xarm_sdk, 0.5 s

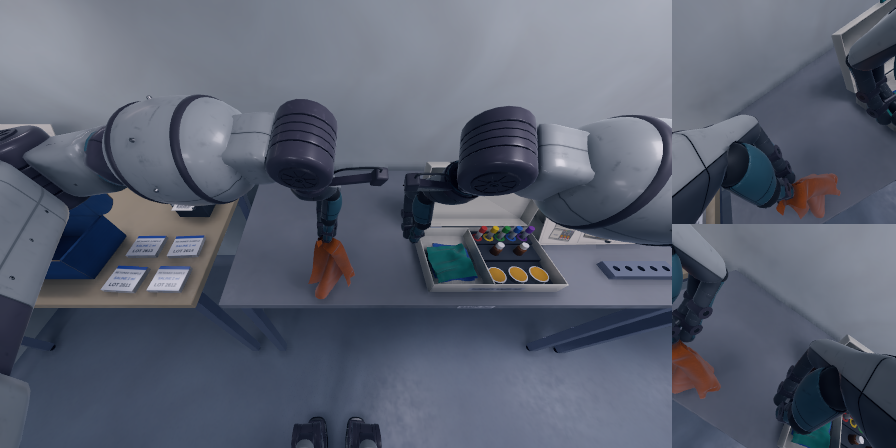R 444 -174 268, -23 0 -97, 97 4 -23, 0, tips 20 51 152, 31 66 155, 6 64 154. L 446 18 275, -23 0 -97, -97 1 23, 0, tips 21 -48 154, 31 -63 155, 6 -60 154. Base. Head 0 50. Camera 136 0 670, 64 0 -77, 0 -100 0
right.set_servo_cartesian([443.9, -173.5, 268.0, -166.5, -0.7, 92.0])
right.set_gripper_position(0)
right.move_thumb(20.2, 50.9, 152.5)
right.move_index(30.6, 66.2, 154.9)
right.move_middle(6.0, 64.2, 154.1)
left.set_servo_cartesian([446.2, 18.0, 274.8, 166.5, -0.1, -90.4])
left.set_gripper_position(0)
left.move_thumb(20.5, -47.6, 154.4)
left.move_index(31.0, -63.1, 155.1)
left.move_middle(6.3, -60.4, 154.1)
base.move(0.0, 0.0, 0.0)
head.move(0.0, 50.0)

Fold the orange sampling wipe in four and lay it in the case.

right.set_servo_cartesian([472.2, -170.5, 256.7, -170.8, -11.1, 87.5])
right.set_gripper_position(353)
right.move_thumb(21.3, 22.7, 153.0)
right.move_index(30.6, 94.1, 155.3)
right.move_middle(6.0, 91.9, 154.9)
left.set_servo_cartesian([476.4, 19.5, 312.3, 167.3, 0.1, -77.7])
left.move_thumb(24.9, -81.4, 140.4)
left.move_index(28.2, -41.0, 145.1)
left.move_middle(6.9, -51.5, 149.3)
base.move(0.1, 0.1, 0.0)
head.move(-0.1, 50.0)
